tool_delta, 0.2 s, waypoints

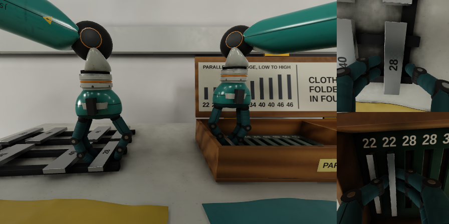R 154 147 344, -1 100 -1, 100 1 0, 3, tips 0 -12 145, 12 9 147, -12 9 146. L -145 161 292, 0 100 1, 100 0 8, 39, tips 0 29 145, 12 -27 147, -12 -28 147. Base. Head 0 12. Camera 184, 0 21 98, 100 0 0

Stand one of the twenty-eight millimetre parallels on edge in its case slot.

R501500499500500500497t500501500i500499500m500499500 L500500500500500500479t500488500i500513500m500512500 B500500500 E501500
